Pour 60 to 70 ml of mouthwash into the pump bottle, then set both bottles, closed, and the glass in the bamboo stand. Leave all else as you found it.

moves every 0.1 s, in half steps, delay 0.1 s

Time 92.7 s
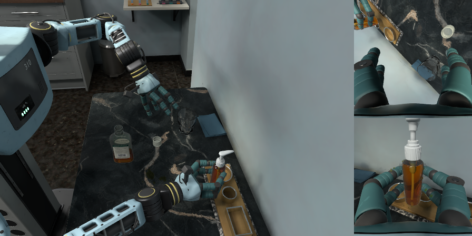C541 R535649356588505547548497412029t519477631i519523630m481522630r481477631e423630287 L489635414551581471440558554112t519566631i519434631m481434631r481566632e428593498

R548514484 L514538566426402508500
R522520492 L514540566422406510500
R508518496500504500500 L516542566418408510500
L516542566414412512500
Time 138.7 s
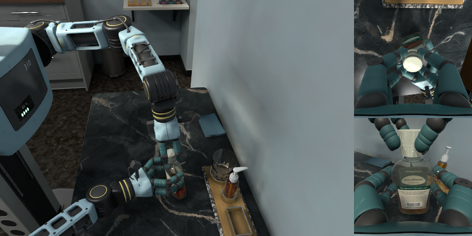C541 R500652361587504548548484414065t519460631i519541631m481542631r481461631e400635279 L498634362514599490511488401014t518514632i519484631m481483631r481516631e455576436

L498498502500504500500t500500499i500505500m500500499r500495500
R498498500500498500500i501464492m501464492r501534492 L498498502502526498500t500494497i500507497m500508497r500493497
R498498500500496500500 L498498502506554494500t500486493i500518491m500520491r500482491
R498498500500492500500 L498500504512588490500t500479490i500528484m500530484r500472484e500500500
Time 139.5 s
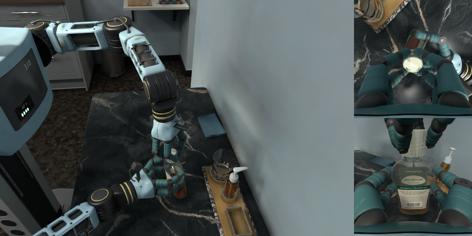C541 R500651360583504555555483418065t519460631i519541631m481542631r481460631e400634278 L498634362514599489438500422004t520509630i519489630m481488630r481512630e455576437

R500494502496474502500i501465492m501465492r501534492e458544542 L498498502520636484500
R500500498494474504500i501464492m501464492r501534492e452558560 L498498502518636486500
R498502494494474504500t499521497i501464492m501464492r501533492 L498500502518636486500
R498502494494472504500i501464492m501464492r501533492 L498502502518636486500e500502500
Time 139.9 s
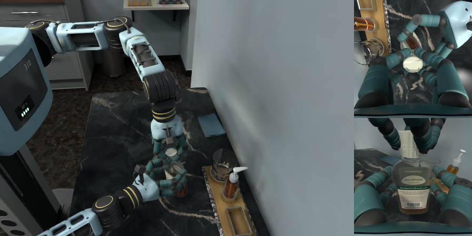C541 R500651361573507567568483428065t519460631i519542631m481542631r481460631e395639283 L498634362514598490401514494004t520509630i519489630m481488630r481512630e455577437

R500500496496470502500i501464492m501464492r501533492 L498500502520636486500
R502498498496470502500i501464492m501464492r501533492 L498496502520636484500
R500498498496472502500t500522497i501464492m501464492r501533492 L498496502520636484500
R500496500496472502500i501464492m501464492r501533492 L498496504520636484500e500500500
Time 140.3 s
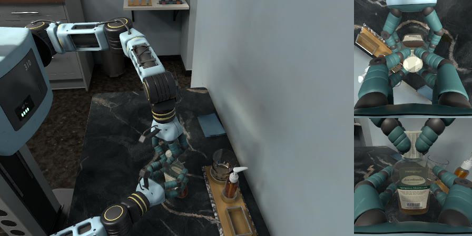C541 R500652360560511579580483442065t518460631i519541631m481542631r481460631e396642286 L498635362514598489432518571004t520509630i519489630m481488630r481512630e455577437

R500498500496474502500i501464492m501464492r501533492 L498498504520636484500
R500498500496476502500i501464492m501464492r501533492 L498498502520636486500
R500498500496478502500i501464492m501464492r501533492 L498498502520636486500
R500498500498480502500i501464492m501464492r501533492 L498496502520636484500e500502498
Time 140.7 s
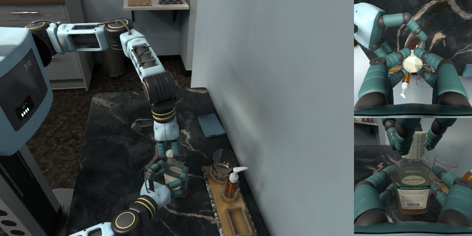C541 R500652360546514587588483456065t518460631i519542631m481542631r481460631e401641287 L498635362514598489510510599004t520509630i519489630m481488630r481512630e456578437

R500498500498484500500i501464492m501464492r501533492 L498496502518634484500t498484491m501527484r501471482
R498498500498488500500i501464492m501465492r501533492 L498498502516620486500
R498498500498492500500i501464492m501464492r501533492 L498498502514598490500
Ri501464492m501464492r501533492 L498498502510562492500e500496494
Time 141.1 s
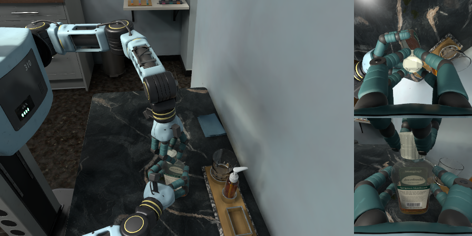C541 R500651360538515591592484465065t518460631i519541631m481542631r481460631e405640287 L498635362514598488577496563004t519509629i519489630m481488630r481512630e456579437

Ri501464492m501464492r501533492 L498498502506530496500
Ri501464492m501464492r501533492
Ri501464492m501464492r501533492 L498496504500502500500
Ri501464492m501464492r501533492
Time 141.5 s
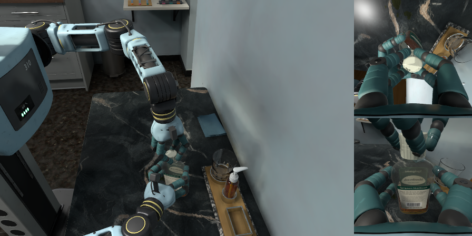C541 R500651360537515592592484466065t518460631i519541631m481542631r481460631e406640287 L498635362514598489588493546004t519509629i519489630m481488630r481512630e456578437

Ri501464492m501465492r501533492
Ri501464492m501465492r501533492 L498498502500502500500
Ri501464492m501464492r501533492 L496498502502518498500
Ri501464492m501464492r501533492 L496498502506538496500t498484492i501527483m501528484r501471482
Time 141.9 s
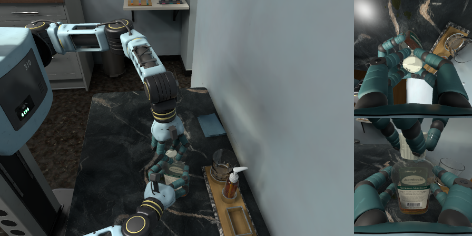C541 R500651360537515592592483466065t518460631i519541631m481542631r481460631e406640287 L498635362514598489589493545004t519509629i519489630m481488630r481512630e456578437

Ri501464492m501464492r501533492 L496498502508550494500i501527483m501528484r501471482
Ri501465492m501465492r501533492 L498498502508554494500i501527483m501528484r501471482
Ri501465492m501465492r501534492 L498498502508556494500i501527484m501528484r501471482
Ri501465492m501465492r501533492 L498498504508556494500i501527484m501528484r501471482
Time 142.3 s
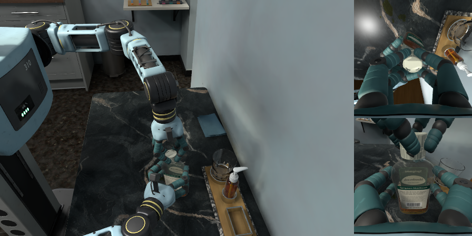C541 R500651360537515592592483466065t518460631i519541631m481542631r481460631e406640287 L498635362513598489598489517004t519509630i519489630m481488630r481512630e456579437

Ri501464492m501464492r501533492 L496498504508556492500i501527484m501528484r501471482
Ri501465492m501465492r501533492 L496498504508556492500i501527484m501528484r501471482e500496500
Ri501465492m501465492r501533492 L496498504508556494500i501527484m501528484r501471482
Ri501465492m501465492r501534492 L496498504508556494500i501527483m501527484r501471482
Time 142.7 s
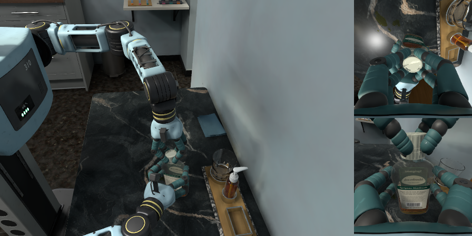C541 R500651360537515592592483465065t518460631i519541631m481542631r481460631e406640287 L498635362514598489597484482003t519509630i519489630m481488630r481512630e456579437

Ri501465492m501465492r501534492 L496498504508556494500t499483491i500527484m500527484r500472484
Ri501465492m501465492r501534492 L498498504508554494500
Ri501465492m501465492r501534492 L498496504508544494500
Ri501465492m501465492r501534492 L498496504506532496500
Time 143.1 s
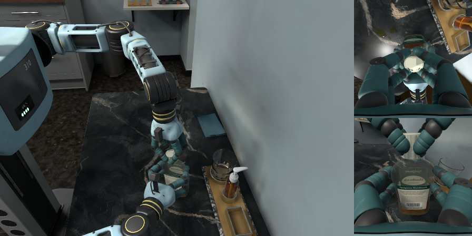C541 R500651360538515591592483465065t518460631i519541631m481541631r481460631e406640287 L498636362513599489586483451002t522507629i519489630m481493629r481512630e456580437

R498498502500500500500i501465492m501465492r501534492 L498498502500498500500
Ri501465492m501465492r501534492
Ri501465492m501465492r501534492
Ri501465492m501465492r501534492
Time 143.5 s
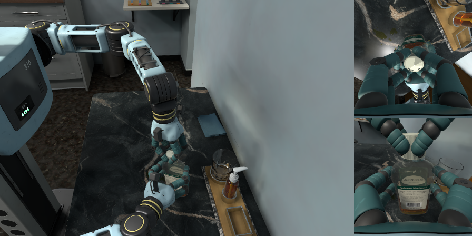C541 R500651360539515591592483464065t518460631i519541631m481541631r481460631e406640287 L498636362513599489585483449002t522507629i519489630m481494628r481511630e456580437

Ri501465492m501465492r501534492
Ri501465492m501465492r501534492 Lt497486493i500524487m500519489r500476487
Ri501465492m501465492r501534492 Lt499494498i500511496m500508496r500490496
Ri501465492m501465492r501534492 L496496502t500501500i500499500m500499500r500501500
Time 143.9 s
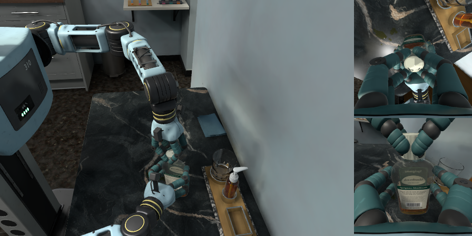C541 R500651360538515591592483464065t518460631i519541631m481541631r481460631e406640287 L498636362513599489585483449002t522507629i519489630m481494629r481511630e456580437

Ri501465492m501465492r501534492 Lt500503500i500498500m500497500r500503500
Ri501465492m501465492r501534492 L496494504t499504500i500496500m500496500r500504500
Ri501465492m501465492r501534492 L496486504t498517501i500486500m500483501r500515500
Ri501465492m501465492r501534492 L496472506t496530500i500473499m500469501r500527500
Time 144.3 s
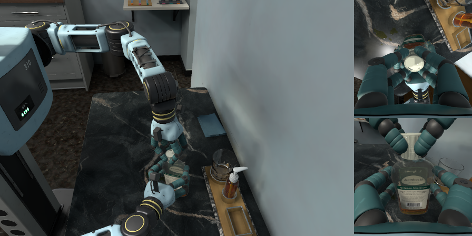C541 R500651360538515591592483464065t518460631i519541631m481541631r481460631e406640287 L498635362513599489585483449009t523510629i519485631m481492629r481515630e456580437

Ri501465492m501465492r501534492 L496452514498494500500t496533499i500478500m500465500r500529499
Ri501465492m501465492r502534492 L500438524496482502500t497516500i500488500m500482500r500514500
R504490498500504500500i501465492m501465492r502534492 L520434550492452506500t499502500i500498500m500495500r500502500
R514480492502508500500i501465492m502465492r502534492 L542442574486420510500t500495501m500503501r500495501e496472544
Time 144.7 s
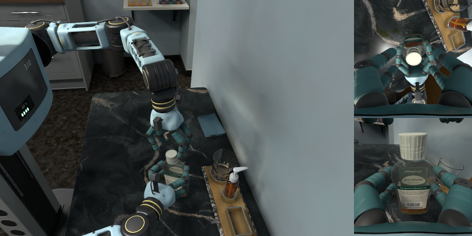C541 R500651360538515591592483464065t518460631i519541631m481541631r481460631e406640287 L498627365514598489588483456061t518541630i519463631m481461630r481540630e456577439

R532466482504516500500i502465492m502465492r502534492 L552472588478398512500
R546454474504524502500i502465492m502465492r502534492 L548502586468388512500
R564440462506536502500i502465492m502465492r502534492 L538526582462386514500
R576432454508546504500i502465492m502465492r502534492 L534534576458384514500
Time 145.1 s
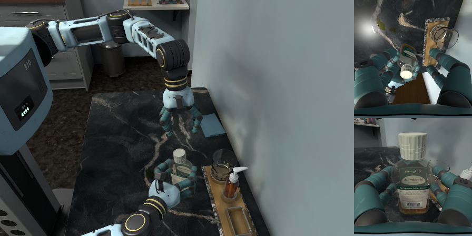C541 R505647357545514588589485457065t518460631i519541631m481541631r481460631e407639286 L506622377515598484599487508056t519536631i519464631m481464631r481536631e455575450

R586436448510552504500i502465492m502465492r502534492 L530536574456384518500e482532584
R588446448510556504500i502465492m502465492r502534492 L530536572456386520500e478530576
R586466448508558504500i502465492m502465492r502534492e520478486 L530536570456388524500e476528568
R578476454510558502500i502465492m502465492r502534492e528490504 L528534566456390524500
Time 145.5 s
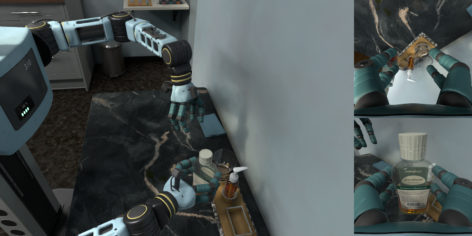C541 R523635347572512569570491429065t518460631i519541631m481541631r481460631e411635283 L513629392522593470562510578056t519536631i519464631m481464631r481535631e452580466

R572490458510558500500i502465492m502465492r502534492 L528534564456392526500
R570500460510558498500i502465492m502465492r502534492 L528534564454390528500
R566516458508558502500i502465492m502465492r502534492 L528534566454390530500
R560528460508556504500i502465492m502465492r502534492 L528534566452390532500e476522538
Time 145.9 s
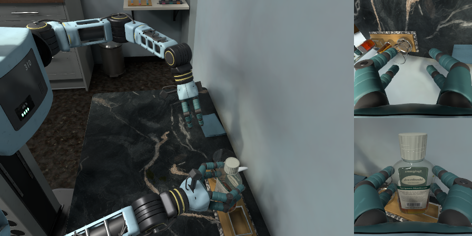C541 R537634339591509542542496409065t518460631i519541631m481542631r481460631e414638290 L519636403530588463497540592056t519536631i519464631m481464631r481535631e447586476

R548534468506546506500i502465492m502465492r502534492 L526532564452390532500
R534540476504536504500i502465492m502465492r502534492 L526530562452390532500
R520538486502524502500i502465492m502465492r502534492 L526532560452390532500
R508534494502514502500i502465492m502465492r502534492 L526530558452390532500
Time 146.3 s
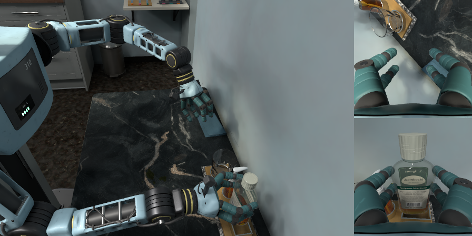C541 R546639332598510518518500402065t518460631i519541631m481541631r481460631e416646314 L524641414540583461435555552056t519536631i519464631m481464631r481535631e443590483

R500524498i502465492m502465492r502534492 L526530558452390530500e488512514
Ri502465492m502465492r502534492 L526530558452390530500
Ri502465492m502465492r502534492 L526530558452388528500
Ri502465492m502465492r502534492 L526532558452388526500
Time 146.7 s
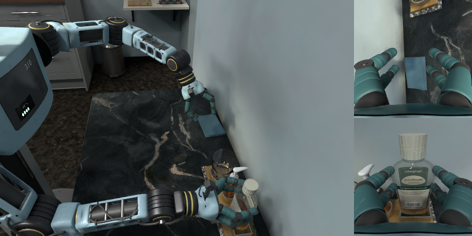C541 R547643332599510514514501401065t518460631i519541631m481541631r481460631e416647319 L530647425548581467412545482056t519536631i519464631m481464631r481535631e440592486

Ri502465492m502465492r502534492 L528530556452388524500
Ri502465492m502465492r502534492 L528530556454388522500e506512490
Ri502465492m502465492r502534492 L526528552456394520500
Ri502465492m502465492r502534492 L524526548462402516500
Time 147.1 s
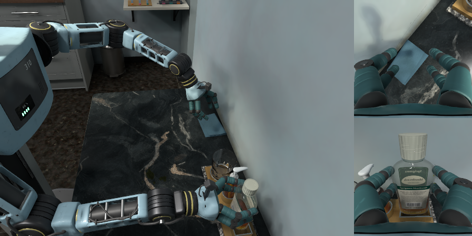C541 R547643332599510514514500401065t518460631i519541631m481541631r481460631e416647319 L535653436555581479443517419055t519536631i519464631m481464631r481535631e439595486

Ri502465492m502465492r502534492 L522534536472426510500
Ri502465492m502465492r502534492 L520544522484456506500
Ri502465492m502465492r502534492 L518544510494480502500
Ri502465492m502465492r502534492 L512536502
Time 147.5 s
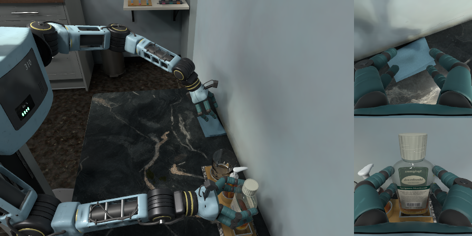C541 R547644332599511514514500401065t518460631i519541631m481541631r481460631e416647319 L540660442556582488480500402055t519536631i519464631m481464631r481535631e441598483

Ri502465492m502465492r502534492 L506520500
Ri502465492m502465492r502534492
Ri502465492m502465492r502534492
Ri502465492m502465492r502534492
